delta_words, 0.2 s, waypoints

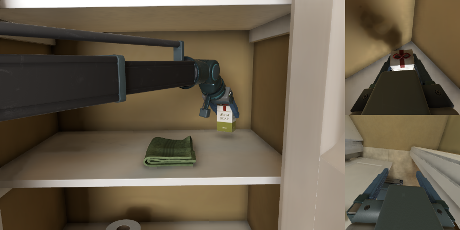R 362 262 -299, 0 100 0, 0 0 -100, 80. L 181 170 920, 40 61 68, 86 -1 -50, 52. Camera 1065, 0 18 98, 100 1 0

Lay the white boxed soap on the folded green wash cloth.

R right 0 tipaway 0 L left 5 up 4 near 5 tipaway 1 close 2
